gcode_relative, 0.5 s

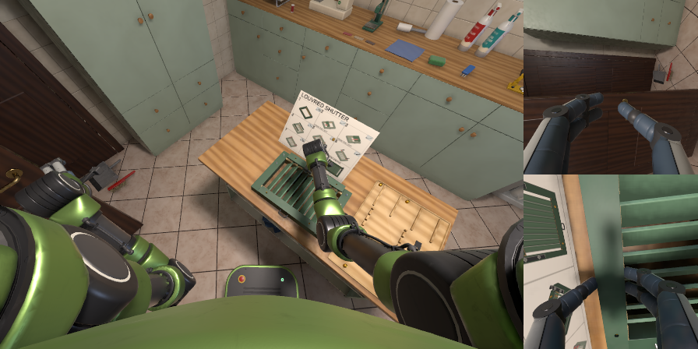R 633 -242 62, -2 0 -100, -78 62 1, 33, tips 0 -26 145, 12 25 147, -12 25 146. L 391 590 422, 64 72 -26, -20 -17 -96, 20, tips 0 19 146, 12 -18 147, -12 -18 147. Base. Camera 100 2 931, 49 1 -87, 2 -100 0

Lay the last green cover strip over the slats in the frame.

T1 G91 G1 X0.2 Y0.3 Z-6.9 A0.0 B0.0 C0.0 S18.2
T2 G91 G1 X0.0 Y0.0 Z0.0 A0.0 B0.0 C0.0 S20.0
